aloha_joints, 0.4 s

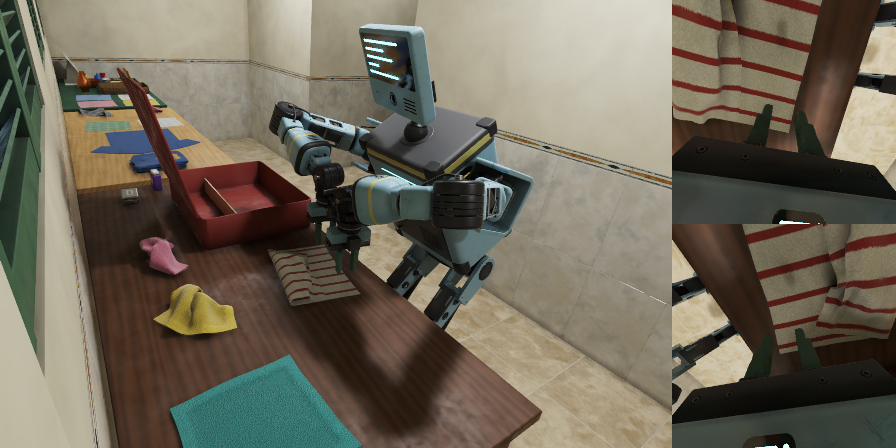R joints 139 25 -110 124 98 -71 15, 380 -70 54, 0 1 -100, 98 -18 0, 32. L joints 140 28 -112 120 99 -71 -13, 409 92 54, 0 0 -100, -98 19 0, 32. Torso joints 356. Base. Camera 956 843 654, -50 -74 -45, -85 53 6
[2.441, 0.487, -1.950, 2.098, 1.725, -1.238, -0.231, 0.29, 2.431, 0.430, -1.916, 2.160, 1.706, -1.235, 0.265, 0.29, 0.356, 0.000, 0.000, 0.000]

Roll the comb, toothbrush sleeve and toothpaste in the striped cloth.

[2.437, 0.475, -1.955, 2.107, 1.707, -1.236, -0.211, 0.29, 2.428, 0.418, -1.922, 2.166, 1.695, -1.235, 0.291, 0.29, 0.356, 0.000, 0.000, 0.000]
